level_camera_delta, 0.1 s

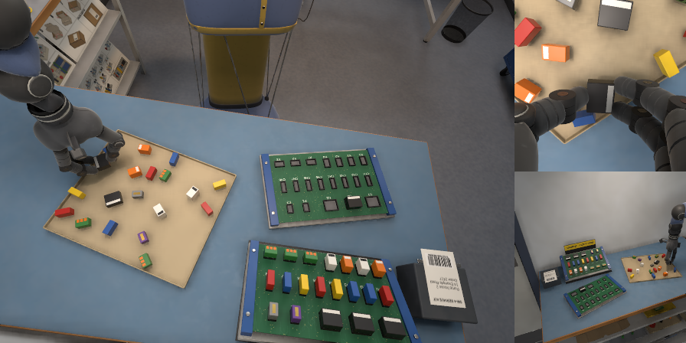R -328 592 300, 0 100 -1, -88 0 -47, 24, tips 0 -24 176, 15 23 178, -15 23 178. Camera 657, 8 90 43, 100 -9 0

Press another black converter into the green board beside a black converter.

R500501500500500500485t500519493i500484495m500484495
